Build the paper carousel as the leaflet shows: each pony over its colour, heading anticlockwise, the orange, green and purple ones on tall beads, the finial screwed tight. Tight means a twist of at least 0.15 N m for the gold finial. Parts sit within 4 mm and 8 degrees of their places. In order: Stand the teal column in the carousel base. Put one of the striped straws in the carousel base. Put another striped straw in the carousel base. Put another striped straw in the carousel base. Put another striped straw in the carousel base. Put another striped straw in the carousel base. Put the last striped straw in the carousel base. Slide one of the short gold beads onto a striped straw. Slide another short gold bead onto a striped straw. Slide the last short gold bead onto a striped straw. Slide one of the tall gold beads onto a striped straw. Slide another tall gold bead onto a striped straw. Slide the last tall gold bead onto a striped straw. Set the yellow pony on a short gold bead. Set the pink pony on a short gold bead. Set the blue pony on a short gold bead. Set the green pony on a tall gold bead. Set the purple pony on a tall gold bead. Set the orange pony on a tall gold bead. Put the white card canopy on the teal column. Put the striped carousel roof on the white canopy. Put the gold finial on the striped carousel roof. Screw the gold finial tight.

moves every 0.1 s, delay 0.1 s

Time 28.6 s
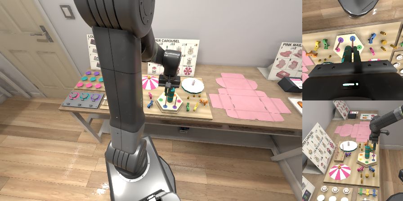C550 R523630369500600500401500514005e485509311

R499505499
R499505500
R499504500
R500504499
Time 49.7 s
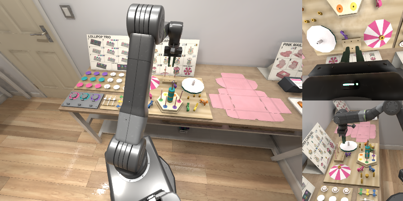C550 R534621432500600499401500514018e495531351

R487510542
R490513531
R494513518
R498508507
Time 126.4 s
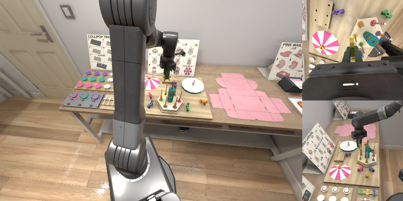C550 R523623399500600500539500408012e487516328

hold
hold
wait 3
R501500497
R503501495
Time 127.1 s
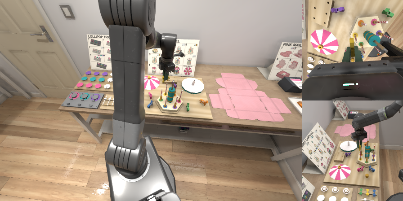C550 R522624399500600500540500408012e487516329

R503501495
R502501496
R502502496
R502503496
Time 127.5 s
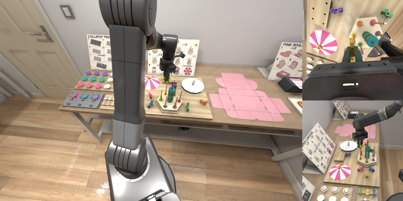C550 R523625397500600500540500408012e488516328

R502503496
R502503497
R501504497
R500504498
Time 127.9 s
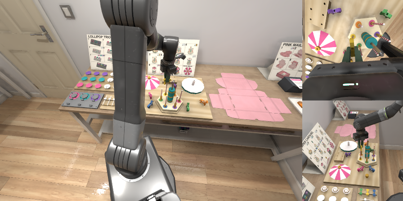C550 R524626396500600500540500408012e488516328

R500504498
R500504498
R499505499
R499505500
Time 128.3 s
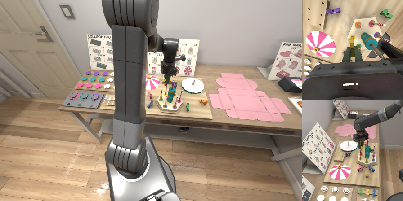C550 R525628395500600500540500408012e489516329

R499504499
R499503499
hold
hold
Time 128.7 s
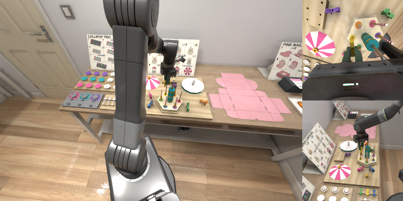C550 R525631396500600500540500408012e489517330

hold
hold
hold
R500499498
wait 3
R499509499
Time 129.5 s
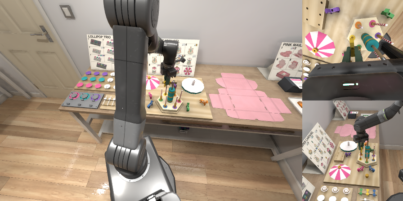C550 R525631395500600500540500408012e489517330

R499520499501500500500
R499528499
R499530499
R499530499
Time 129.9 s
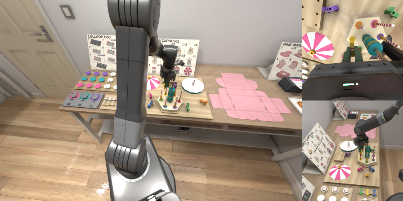C550 R525638395500600500540500408012e490519334

R499527499
R500519499
R500511499500500500514
R499504499500500500510
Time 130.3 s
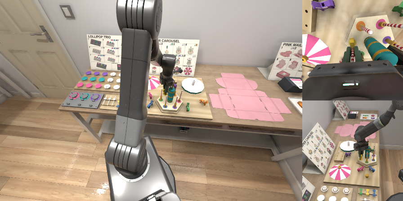C550 R525650395500600500540500408012e492523341

hold
hold
R500499499
hold
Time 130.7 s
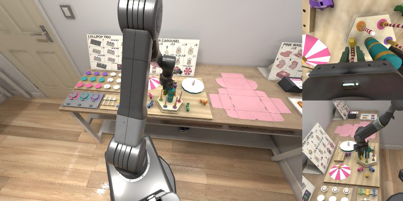C550 R525651395500600500540500408022e492524342

hold
hold
R499488499
R499474499
R499460498
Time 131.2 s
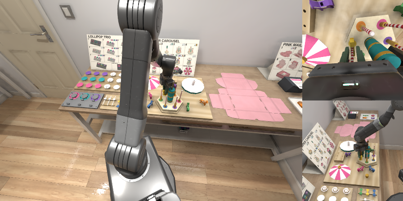C550 R525649395500600500540500408022e492523341

R499454499500503500505
R493461499500513500500
R486475499500523500500
R480492498500530500500
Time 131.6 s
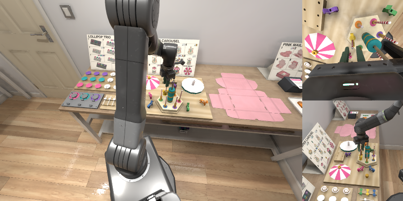C550 R523632395500600501532501405022e489517331

R476504498500535501500
R476510499500537501500
R478512498500537500500
R480513498500537500500
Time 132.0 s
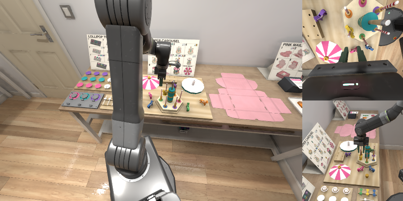C550 R514632395499600501483500401027e485516329

R481513498500537500500
R481514499500537500500
R481516498500537501500
R481519498500536501500
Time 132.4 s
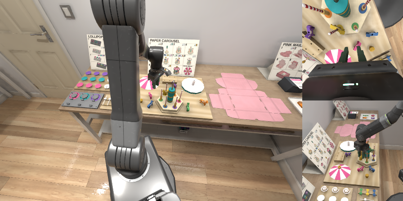C550 R506638395500600500434501425027e482517331

R483521498500534500500
R486521499500526500500
R492518499500517500500
R496511499500508500500
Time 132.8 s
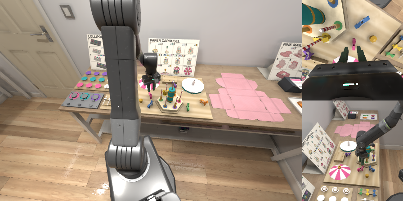C550 R499647395500600500407500464027e479519337

hold
hold
hold
hold
R500506499
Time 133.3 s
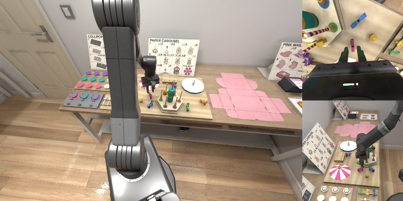C550 R498650395500600500404500471027e479520339

R500513499
R500517499
R500517499
R500514499
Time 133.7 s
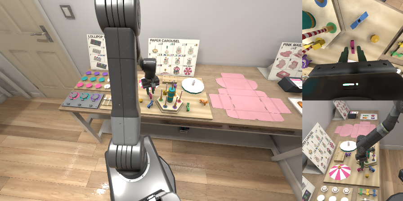C550 R498655395500600500404500471027e479523342

R500510499500500500482
R500505499
hold
hold
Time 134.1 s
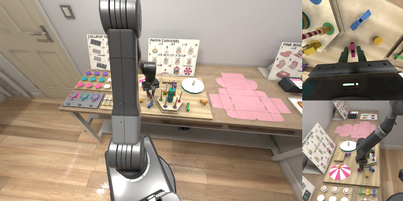C550 R498660395500600500404500471027e479525346

R499499499
hold
R499497499500501500500
R500487499500505500500
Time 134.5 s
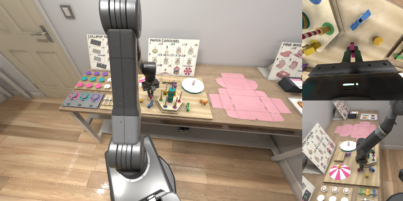C550 R498660395500600500404500471011e479525346

R501475499501511500500
R502463500501522500500
R503457501500532501500
R504458502500536501500
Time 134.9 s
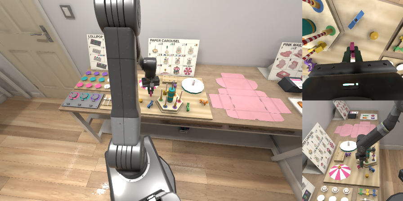C550 R499651395500600501401500489011e479520339

R506463503499537500500
R509467505499538500500
R511470506500538500500
R513473507500538500500
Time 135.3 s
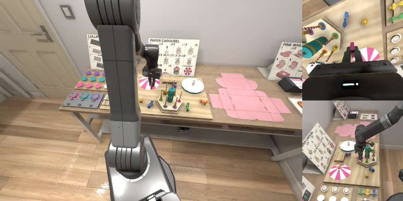C550 R501634397500600500410500543011e480516330

R515476508500538500500
R518479509500538500500
R520482509500538500500
R522485508500538500500
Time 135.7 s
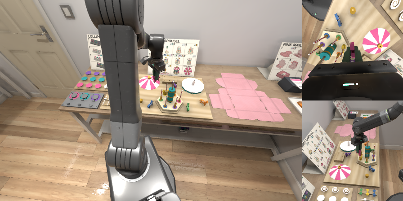C550 R508624400500600500447500585011e482515327

R524487505500538500500
R525489502500538500500
R526491499500538500500
R527494497500538500500
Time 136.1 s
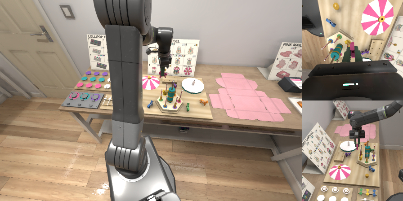C550 R518618403499600500502500600011e486515328

R527496495500538500500
R527498492500538499500
R528499490500538499500
R528500487500538500500
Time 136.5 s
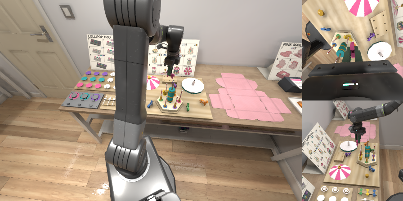C550 R530616401499600500556500583011e490516328

R528501484500538500500
R527502479500538500500
R525503474500538500500
R523505468500537499500
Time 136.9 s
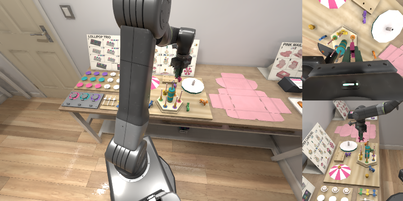C550 R543617394499600500592501539011e495516327

R521509464499534499500
R515513471500524500500
R508515482500512500500
R503510492
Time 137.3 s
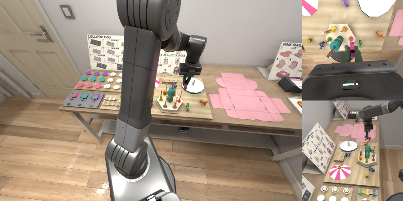C550 R551621381499600501600501493011e498515322

R500503498500501499500
hold
hold
hold
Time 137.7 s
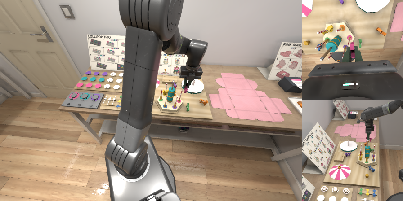C550 R552624379500600501599500488011e499515322

hold
hold
R499500500
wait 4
R497500500
R495501501
R494501502
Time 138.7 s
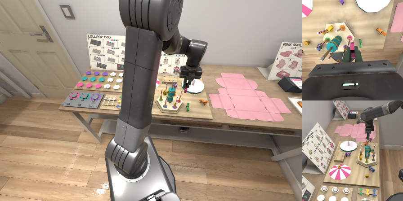C550 R552624380500600501599500489011e499515322

R495501502
R495502501
R496503500
R496503500
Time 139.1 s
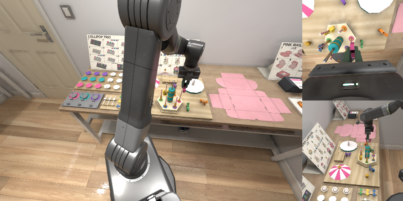C550 R550625381500600500599500489011e498515323

R497504501
R497504500
R498504500
R498504500
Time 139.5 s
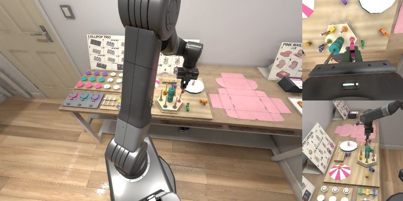C550 R549627381500600500599500489011e498516324

R499505500
R499504499
R499504499
R499504499
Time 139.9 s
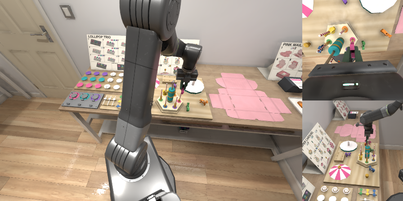C550 R549629381500600500599500489011e498516325

R499503499
hold
R500500499
hold
